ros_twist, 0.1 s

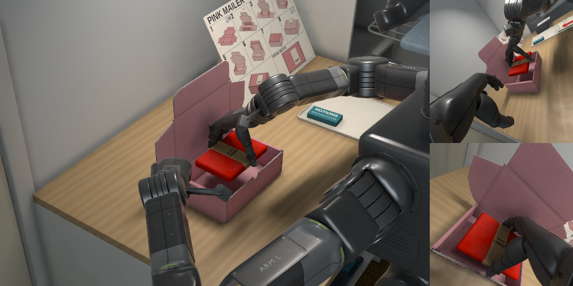R 485 -5 110, 0 0 -100, 100 8 0, 96, tips 15 -12 123, 21 108 123, 4 109 123, -13 106 122, -27 102 104. L 417 237 172, 22 -26 -94, -60 72 -34, 73, tips 15 -2 125, 24 -90 126, 7 -91 125, -10 -40 66, -21 -39 60. Base. Camera -302 944 1044, 54 -60 -59, -75 -67 0

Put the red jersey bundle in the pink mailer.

right_twist: {linear: {x: 0.039, y: 0.001, z: -0.086}, angular: {x: 0.00, y: 0.00, z: 0.00}}
right_gripper: {position: 0.090}
right_thumb: {thumb_x: 0.000, thumb_y: 0.000, thumb_z: 0.000}
right_index: {index_x: 0.000, index_y: 0.000, index_z: 0.000}
right_middle: {middle_x: 0.000, middle_y: 0.000, middle_z: 0.000}
right_ring: {ring_x: 0.000, ring_y: 0.000, ring_z: 0.000}
right_little: {little_x: 0.000, little_y: 0.000, little_z: 0.000}
left_twist: {linear: {x: 0.000, y: 0.000, z: 0.000}, angular: {x: 0.00, y: 0.00, z: 0.00}}
left_gripper: {position: 0.073}
left_thumb: {thumb_x: 0.000, thumb_y: 0.000, thumb_z: 0.000}
left_index: {index_x: 0.000, index_y: 0.000, index_z: 0.000}
left_middle: {middle_x: 0.000, middle_y: 0.000, middle_z: 0.000}
left_ring: {ring_x: 0.000, ring_y: 0.000, ring_z: 0.000}
left_little: {little_x: 0.000, little_y: 0.000, little_z: 0.000}
cmd_vel: {linear: {x: 0.000, y: 0.000}, angular: {z: 0.00}}
